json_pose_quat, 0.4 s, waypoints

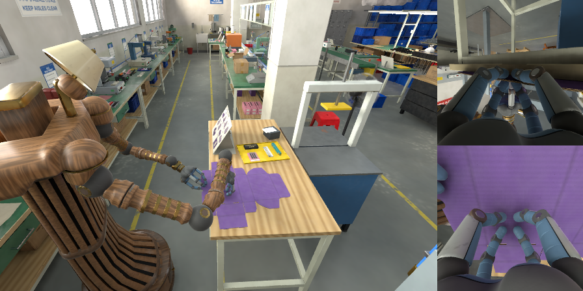R 708 -92 21, 0 0 -100, 49 -87 0, 30, tips 0 -25 179, 25 -1 179, 0 25 179, -25 0 179. L 606 38 5, 60 -69 -40, 35 68 -65, 16, tips 0 18 179, 18 0 179, 0 -18 179, -17 0 180. Base. Camera 299 -991 1019, 32 78 -54, 93 -38 0
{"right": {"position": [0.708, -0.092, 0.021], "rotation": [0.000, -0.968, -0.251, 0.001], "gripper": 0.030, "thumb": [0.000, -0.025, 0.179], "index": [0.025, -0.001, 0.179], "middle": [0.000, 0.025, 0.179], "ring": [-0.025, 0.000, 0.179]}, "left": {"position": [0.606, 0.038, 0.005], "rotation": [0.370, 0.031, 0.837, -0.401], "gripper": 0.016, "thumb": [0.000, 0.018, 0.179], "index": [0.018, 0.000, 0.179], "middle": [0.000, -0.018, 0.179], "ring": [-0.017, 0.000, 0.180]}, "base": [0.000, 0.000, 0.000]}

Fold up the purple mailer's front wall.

{"right": {"position": [0.709, -0.091, 0.016], "rotation": [0.000, -0.968, -0.252, 0.000], "gripper": 0.035, "thumb": [0.000, -0.028, 0.180], "index": [0.027, -0.001, 0.181], "middle": [0.001, 0.026, 0.180], "ring": [-0.025, 0.000, 0.180]}, "left": {"position": [0.606, 0.038, 0.004], "gripper": 0.000, "thumb": [0.000, 0.002, 0.170], "index": [-0.005, 0.000, 0.166], "middle": [0.000, 0.004, 0.167], "ring": [0.006, 0.000, 0.166]}}
